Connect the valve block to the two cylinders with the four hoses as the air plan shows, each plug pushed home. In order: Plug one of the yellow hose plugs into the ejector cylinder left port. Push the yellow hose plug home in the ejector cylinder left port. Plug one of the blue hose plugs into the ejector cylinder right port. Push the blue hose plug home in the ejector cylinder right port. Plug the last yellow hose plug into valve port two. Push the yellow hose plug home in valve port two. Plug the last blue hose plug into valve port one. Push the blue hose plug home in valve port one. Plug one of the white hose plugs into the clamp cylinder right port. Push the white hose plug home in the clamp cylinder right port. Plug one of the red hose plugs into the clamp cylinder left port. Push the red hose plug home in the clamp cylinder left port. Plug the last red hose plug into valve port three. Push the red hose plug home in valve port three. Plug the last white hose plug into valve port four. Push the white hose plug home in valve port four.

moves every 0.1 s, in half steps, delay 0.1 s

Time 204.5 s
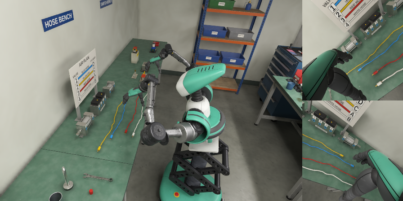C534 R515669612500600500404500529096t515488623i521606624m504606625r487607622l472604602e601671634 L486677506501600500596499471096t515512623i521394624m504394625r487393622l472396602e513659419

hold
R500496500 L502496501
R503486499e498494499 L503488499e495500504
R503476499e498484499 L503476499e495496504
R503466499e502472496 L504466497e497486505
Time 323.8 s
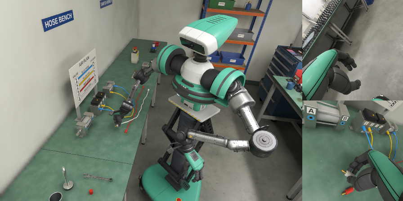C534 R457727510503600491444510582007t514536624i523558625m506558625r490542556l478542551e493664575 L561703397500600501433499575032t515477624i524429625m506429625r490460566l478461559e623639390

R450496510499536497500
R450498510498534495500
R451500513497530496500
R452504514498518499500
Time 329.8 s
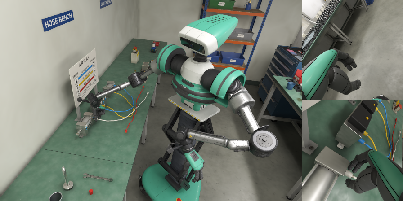C534 R416732528496598479519522596021t515529625i524564625m506565625r490541562l478540557e484663558 L561703397500600501433499575032t515477624i524429625m506429625r490460566l478461559e623639390

R500500500t500506500i500496500m500495500
Ri500496500
Rt500505500i500496500m500495500
Rt501500500i500496500m500495500
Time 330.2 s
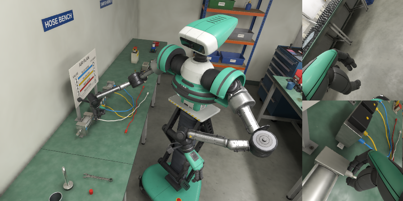C534 R416732528496598479519522596012t515533625i524561625m506560625r490540566l479539560e484663558 L561703397500600501433499575032t515477624i524429625m506429625r490460566l478461559e623639390

Ri499500500m500495500
Ri500501500m500495500
R499500497498500499500m500494500
R496498495499500497500m500494500
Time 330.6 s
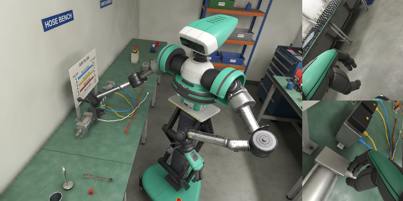C534 R416732528496598479519522596011t515532625i524561625m506555626r490540566l479539560e484663558 L561703397500600501433499575032t515477624i524429625m506429625r490460566l478461559e623639390

R491498495m500493499
R488498496t500503500i500499500
R484498496t502526490i498488496m499487492r500500498l500500498
R481496497t506546474i496477489m497476483r500500497
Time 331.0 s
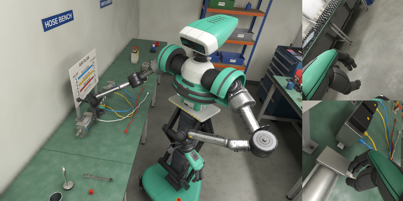C534 R416732528498598479519521596010t515532625i524560625m507553627r490540566l479539560e483663556 L562703397500600501433499575032t515477624i524429625m506429625r490460566l478461559e623639390

R476496499t510557457i494470484m495468476l501500497
R470494501t510555458m495469477r500500497
R469494500r500500497l501501497
R467494499i494469483m496469477
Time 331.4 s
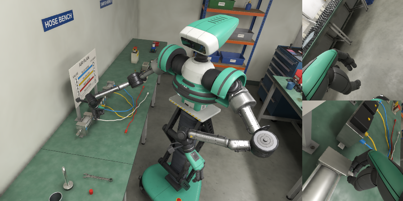C534 R415732528499598479519521596003t514537623i524559625m506552626r490540562l479540557e482662554 L562703397499600501433499575032t515477624i524429625m506429625r490460566l478461559e623639390

R470496498t511553459r500500497l500500498
R467494499i494468483l500500498
R462494499r500501497l500500498
R457494500
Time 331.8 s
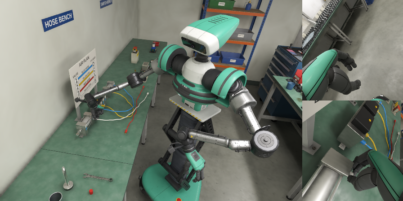C534 R414732528500598479520521596003t513538623i523560626m506552626r491540559l479540554e481661552 L562703397499600501433499575032t515477624i524429625m506429625r490460566l478461559e623639390

R493506501500500500500t512553459m496468477r499501498l500501498
hold
R487508500499500497500
Rr500501499l500501499
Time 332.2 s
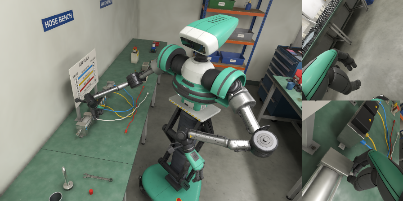C534 R414732528502598479520520596003t514537623i524559625m506551626r490541557l478541552e481661553 L561703397499600501433499575032t515477624i524429625m506429625r490460566l478461559e623639390

hold
hold
R495506497
R502506496
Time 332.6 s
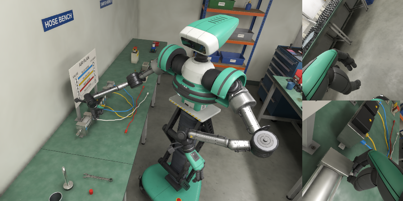C534 R414732528502598479520520596003t514537623i524559625m506551626r490542556l478542551e481661552 L562703397499600501433499575032t515477624i524429625m506429625r490460566l478461559e623639390

R502506496
R502506496
hold
hold
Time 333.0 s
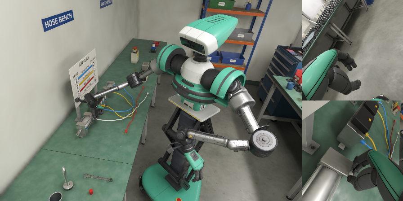C534 R415732528501598479520520596003t515537623i524559625m507551626r490542556l478542551e482662554 L561703397500600501433499575032t515477624i524429625m506429625r490460566l478461559e623639390

hold
R498500499
hold
hold
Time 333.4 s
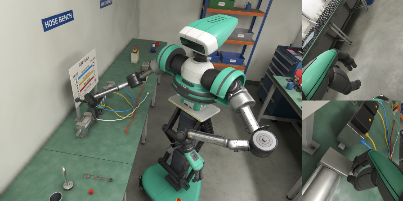C534 R415732528501598479520520596003t515537623i524559625m507551626r490542556l478542551e482662554 L561703397500600501433499575032t515477624i524429625m506429625r490460566l478461559e623639390

hold
R500500500
hold
hold
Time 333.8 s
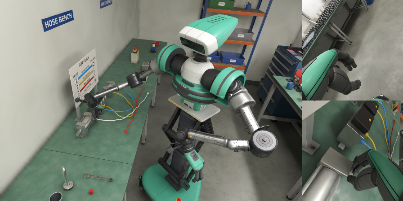C534 R415732528501598479520521596003t515537623i524559625m507551626r490542556l478542551e482662554 L561703397500600501433499575032t515477624i524429625m506429625r490460566l478461559e623639390

hold
Rt510554460r500501500
Rt509550466i494472486m496474481r500501501l500499501
Rt504528487i497488494m499492492r500499502l501498503
Rt500496500i500506499m500513499r500498505l500499504
Rt500486501i499511500m500518499r500498508l501498506
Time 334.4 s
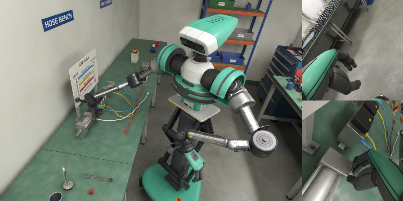C534 R415732528501598479520520596004t515537624i524559626m507552626r490542557l478541552e482662554 L561703397500600501433499575032t515477624i524429625m506429625r490460566l478461559e623639390

Rt500484501i500511500m500517499r500499507
Rm499510500l501499504
Rt500496500i500502500m499503500r500500502
Rt500501500m499499501
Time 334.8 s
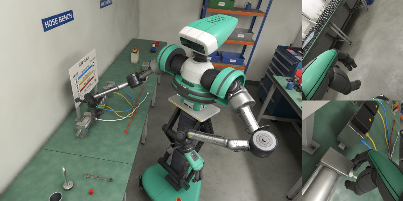C534 R415732528501598479520520596034t515522624i524571625m507572625r490540565l479539558e482662554 L561703397500600501433499575032t515477624i524429625m506429625r490460566l478461559e623639390

R502492501i500499500
R502482501
R510470503
R523460503
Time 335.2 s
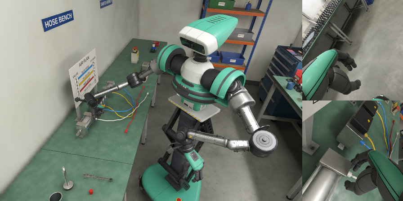C534 R415730528501598479520520596033t515523624i524571625m506571626r490540566l479539559e482662555 L561703397500600501433499575032t515477624i524429625m506429625r490460566l478461559e623639390

R537458499502492501500
R547462495504480502500
R554472492503470504500
R551484488503466504500
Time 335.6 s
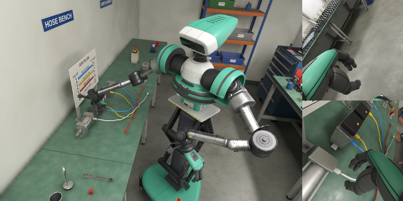C534 R422722528501598480513519597032t515523624i524571625m506571626r490540566l479539559e485662564 L561703397500600501433499575032t515477624i524429625m506429625r490460566l478461559e623639390

R548492486503464504500
R543496486503462504500
R542498488504462505500
R540500487504464505500
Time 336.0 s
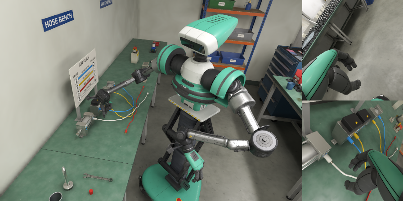C534 R432719525502598483486517598032t515523624i524571625m506571626r490540566l479539559e490662573 L561703397500600501433499575032t515477624i524429625m506429625r490460566l478461559e623639390

R540502487504464505500e507484530
R539504486503464504500
R538506488503464504500
R536506487504462505500
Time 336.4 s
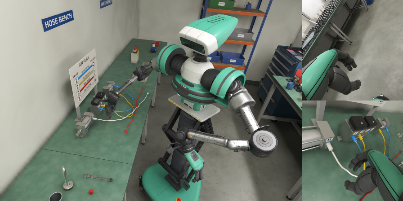C534 R441719523503599487460513591032t515523624i524571625m506571626r490540566l479539559e492659580 L561703397500600501433499575032t515477624i524429625m506429625r490460566l478461559e623639390

R536506487504462505500
R536508487503464504500
R536508487503464504500
R537510485504464506500
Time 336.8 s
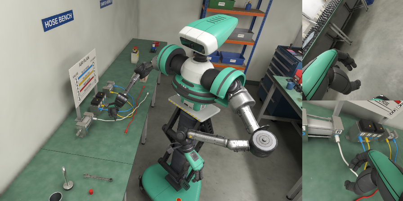C534 R449721520502599490436509576032t515523624i524571625m506571626r490540566l479539559e493656584 L561703397500600501433499575032t515477624i524429625m506429625r490460566l478461559e623639390

R539512486504464506500
R537512485504464505500
R536514487504462505500
R537518485503462504500
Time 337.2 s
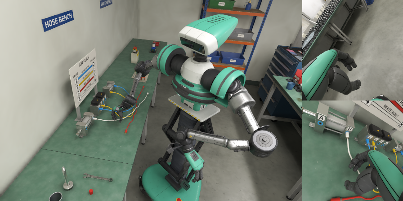C534 R457723517500600494418504557032t515523624i524571625m506571626r490540566l479539559e494654587 L561703397500600501433499575032t515477624i524429625m506429625r490460566l478461559e623639390

R539522486503464504500
R540524484502464505500
R537528485502466505500
R534532486503468504500e504504500
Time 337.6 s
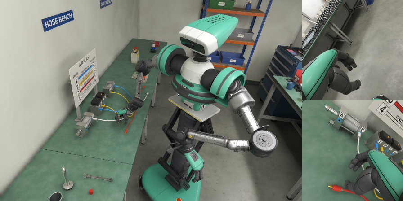C534 R465728514498600496405500532032t515523624i524571625m506571626r490540566l479539559e495653590 L561703397500600501433499575032t515477624i524429625m506429625r490460566l478461559e623639390

R528538490503476504500e505510496
R520542492
R512534495
hold
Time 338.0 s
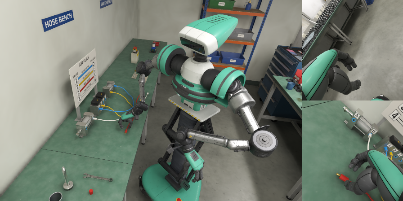C534 R471736512496600497401497515032t515523624i524571625m506571626r490540566l479539559e497656589 L561704397500600501433499575032t515477624i524429625m506429625r490460566l478461559e623639390

hold
hold
hold
R499506502t500503500i500497500m500496500
R498512504498502499500t500505500i500496500m500494500
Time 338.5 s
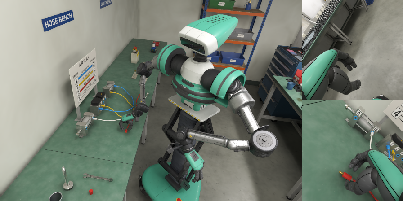C534 R471738511496600497401497516032t515523624i524571625m506571626r490540566l479539559e498657588 L561703397500600501433499575032t515477624i524429625m506429625r490460566l478461559e623639390

R498518504i500496500
R499520502498502499500t500504500i500496500m500494500
R502518501t500504500i500496500m500494500
R500514500t500504500i500496500m500494500
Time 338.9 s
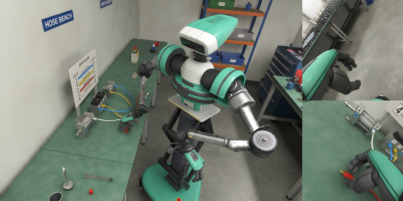C534 R471741512497600496401497517022t515528624i524566625m506564626r490540566l479539559e499658588 L561703397500600501433499575032t515477624i524429625m506429625r490460566l478461559e623639390

Rt499504500i500496500m500494500
Rt500504500i500496500m500494499
Rt501500500i500496500m500499499
R499504502i500495500
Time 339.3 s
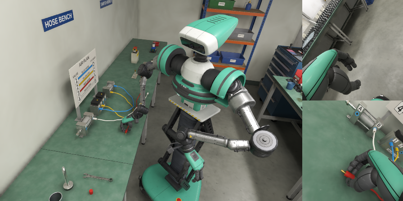C534 R471743512497600495401498517013t515531625i524561625m506558626r490540566l479539559e499659588 L561703397500600501433499575032t515477624i524429625m506429625r490460566l478461559e623639390

Rt500500499i500495500
Rt500502500i500499500
Rt502525491i498490496m499489495r500500499l500500499
Rt506545476i496480489m499479488r500500497l500500497
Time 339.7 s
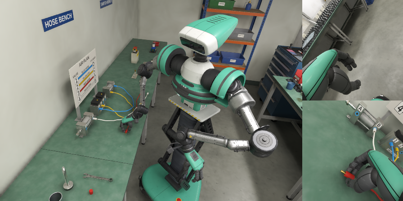C534 R471743512497600495401498517013t515530624i524557626m506558625r490540566l479539559e499659588 L561703397500600501433499575032t515477624i524429625m506429625r490460566l478461559e623639390

Rt510556459i494472483m498472481
Rt510553461i496471483m499473482r500500497l501500497
Rt509552462i499470483r500500497l501501498
Rr500500497l501501498
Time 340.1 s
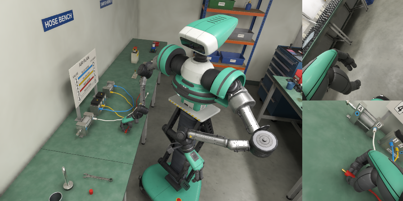C534 R471743512497600495402498517007t516535623i522558625m506556624r490540563l479539556e499659588 L561703397500600501433499575032t515477624i524429625m506429625r490460566l478461559e623639390

Rr500500497l500500498
R499498497i494471484r500500497l500500498
R498490499500502500500
R488476501500506500500t507551462r500501498l500501498
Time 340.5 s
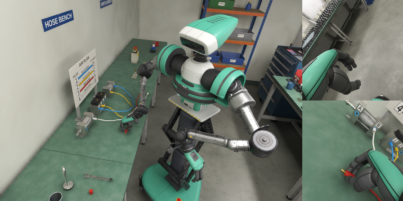C534 R471743512497600496402498517007t517535623i523557625m506557625r490540559l479540554e499659588 L561703397500600501433499575032t515477624i524429625m506429625r490460566l478461559e623639390

R478466500499510497500
R469460495497522496500
R462460492496532494500t507551463i494471483m498472481r499501499l500501499
R460464486496536494500
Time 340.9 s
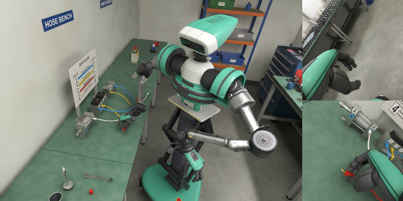C534 R467736512498600495403499526007t516535623i524557625m506557625r491541557l479541552e497658588 L561703397500600501433499575032t515477624i524429625m506429625r490460566l478461559e623639390

R462470483496536494500
R464476482496536494500r500501499e491522464
R463480481495536493500e489522461
R464484479495536493500
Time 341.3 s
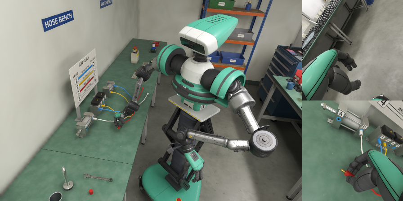C534 R459730508501600492414505551007t516535623i523557625m506557625r490542557l478541551e496662582 L561703397500600501433499575032t515477624i524429625m506429625r490460566l478461559e623639390

R464488477496536494500
R465488475496536494500
R465490475496536494500
R465492473496536494500
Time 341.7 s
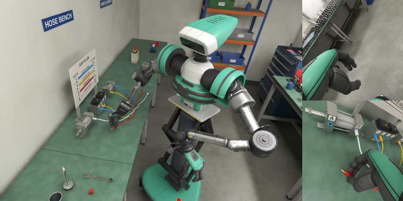C534 R451727503504599488431512571007t516535623i523557625m506557625r490542556l478541551e495668572 L561703397500600501433499575032t515477624i524429625m506429625r490460566l478461559e623639390

R465494471496538494500
R465496468496538494500t506551464r500501499
R463498467496536494500
R463500463496532494500
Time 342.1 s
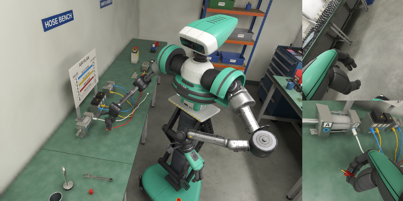C534 R444726497505599484454517587007t516535623i523557625m506557625r490542556l478541551e493671558 L561703397500600501433499575032t515477624i524429625m506429625r490460566l478461559e623639390

R466502462496530495500
R468504461496518498500
R473504466
R484502478
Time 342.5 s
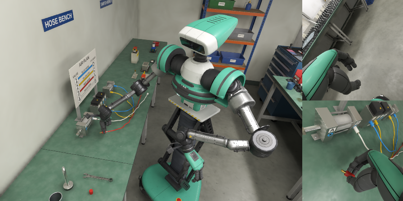C534 R436727489506598480473521594007t515535623i523557625m506557625r490543556l478541551e490671543 L561703397500600501433499575032t515477624i524429625m506429625r490460566l478461559e623639390

R495500493t507550464i494472484m498471479
hold
hold
R492504516496510500500e496496512
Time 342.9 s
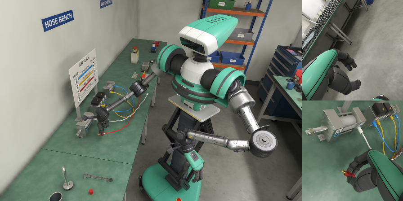C534 R434727486506598480473520594007t514535623i524557625m506557625r490543556l478541551e489670540 L561703397500600501433499575032t515477624i524429625m506429625r490460566l478461559e623639390

R483508529493520501500e496498521
R477510536490524502500
R475510535488528501500
R470506532487530500500
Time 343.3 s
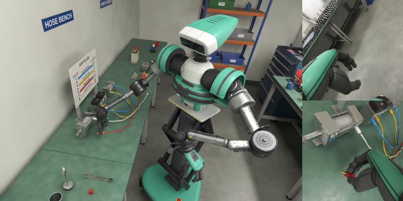C534 R431729491503597475484525596007t513535623i524556625m506558625r490543556l478541551e489670543 L561704397500600501433499575032t515477624i524429625m506429625r490460566l478461559e623639390

R469508529488530501500
R467506526487530503500
R461506523487528503500
R456506520490522502500t511550465i494474485m498469478
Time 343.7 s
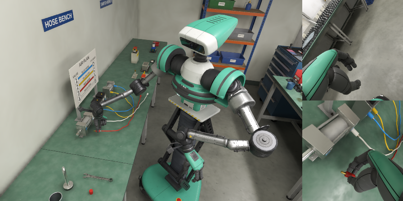C534 R424730497495594466505534594007t512535623i524555624m506558625r490543556l478541551e488670544 L561703397500600501433499575032t515477624i524429625m506429625r490460566l478461559e623639390

R453504516496514500500
R463502510
R478500504499502502500
hold
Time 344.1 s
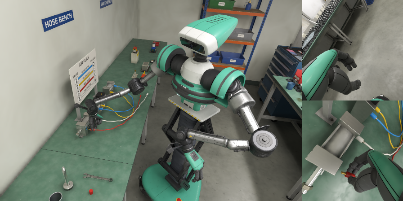C534 R415731500491592463516538591007t512535623i523555624m506558625r490543556l478541551e485667541 L561703397500600501433499575032t515477624i524429625m506429625r490460566l478461559e623639390

R497498501
hold
hold
R498498499500508496500t513550465m498468477
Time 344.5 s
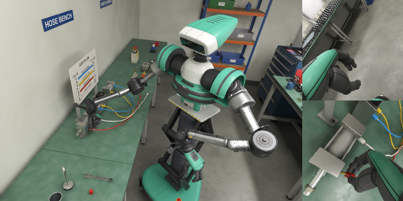C534 R414731500491592463516538591007t512535623i523555624m506558625r490543556l478541551e485666541 L561703397500600501433499575032t515477624i524429625m506429625r490460566l478461559e623639390

R494498499499516493500
R492498498498520490500
R491498500499520493500
R493498501500512496500
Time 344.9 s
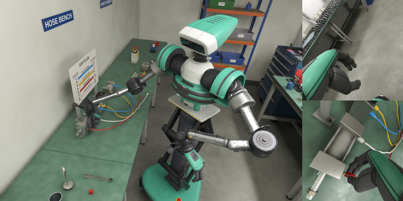C534 R413731500491592463526538589007t513535623i523556624m506558625r490543556l478541551e483664537 L561703397500600501433499575032t515477624i524429625m506429625r490460566l478461559e623639390

R493500501
R492500503
R492498503
hold
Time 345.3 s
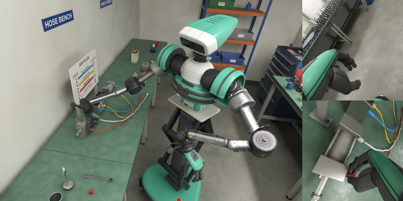C534 R411731500492593463531537587007t513535623i523556624m506558625r490543556l478541551e481661534 L561703397500600501433499575032t515477624i524429625m506429625r490460566l478461559e623639390

hold
R496500500
R491500500
R488498501t513550465m498468476
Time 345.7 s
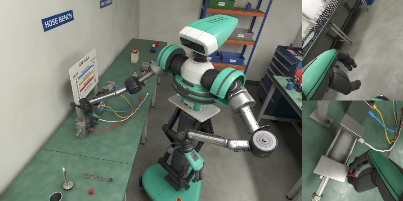C534 R411731500492593463531537587007t512535623i523556624m506558625r490543556l478541551e480660534 L561703397500600501433499575032t515477624i524429625m506429625r490460566l478461559e623639390

R488498501
R486498502
R484498501
hold
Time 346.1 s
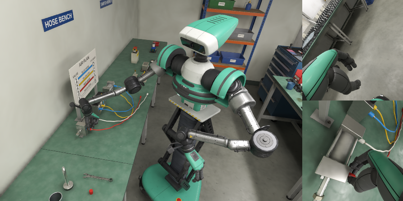C534 R410731500492593464531537588007t513535623i523556624m506558625r490543556l478541551e479659532 L562703397499600501433499575032t515477624i524429625m506429625r490460566l478461559e623639390

R490498502499502502500
hold
hold
R496498500500500500500t507529487i497486494m499482490
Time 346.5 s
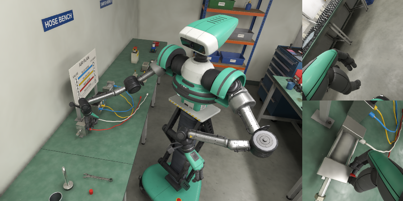C534 R409731500492593463532537587007t512535623i523556624m506558625r490543556l478541551e479658532 L562703397499600501433499575032t515477624i524429625m506429625r490460566l478461559e623639390

R498498499t501500500i500499500m500499500
R500498500t500499500i500501500m499501500
R500500500500500500500t500499500i501501500m499501500
R503500499500496500500t500499499i500502499m499501499
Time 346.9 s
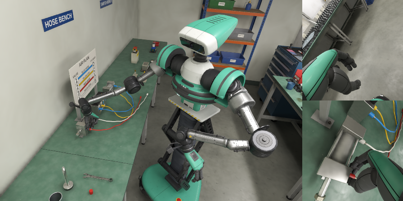C534 R409731501492593464532537587011t512533624i523558625m506560626r490543556l478541551e479659532 L561703397500600501433499575032t515477624i524429625m506429625r490460566l478461559e623639390

R506500496499490502500t500498499i500502499m500502499
R513502496500482504500t501495500i500506500m500504499r500498504l500500502
R518506496500478504500t502497501i500507500m500504499l500499503
R513504496501486503500i500506501m500503500r500498507l501498506
